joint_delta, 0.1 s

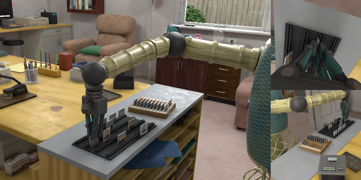R joints 99 -10 81 73 101 83 -3, 685 367 57, 0 1 -100, 99 -11 0, 10. Torso joints 483. Camera 123 1116 550, 44 -84 -32, -88 -48 3

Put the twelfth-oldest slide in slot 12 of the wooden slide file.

R500500500500500500505490
